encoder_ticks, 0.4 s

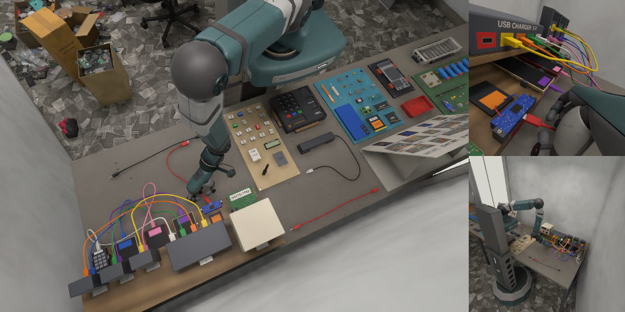R joints 59 71 121 -54 34, 312 -357 816, 37 3 -93, 8 -100 0, 10, tips 18 29 106, 18 65 108, 6 43 74. Torso joints 800. Base. Camera 520 -355 1690, -33 18 -93, 40 92 3
2718,2857,3427,1430,2434,10,18,29,106,18,65,108,6,43,74,800,0,0,2048

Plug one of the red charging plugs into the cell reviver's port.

2715,2857,3427,1430,2436,2,18,34,106,19,57,108,6,43,74,800,0,0,2048
